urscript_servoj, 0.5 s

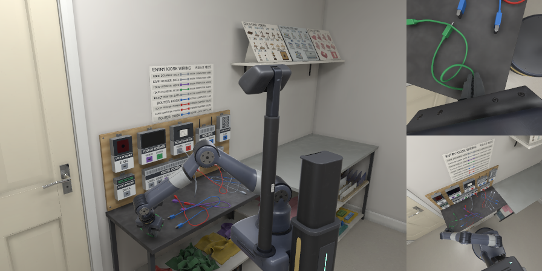R joints -70 63 60 -24 69 126, 325 480 16, 30 -29 -91, -70 -71 -1, 3. Torso joints 442. Base. Camera -828 842 820, 85 -46 -27, -48 -88 0
servoj([-1.2208, 1.1048, 1.0404, -0.4204, 1.2091, 2.1964])
rq_move(249)
set_torso([0.442])
set_base([0.000, 0.000, 0.0000])

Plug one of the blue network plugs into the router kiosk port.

servoj([-1.2203, 1.1026, 1.0437, -0.4207, 1.2086, 2.1958])
rq_move(177)
set_base([0.000, 0.000, 0.0001])
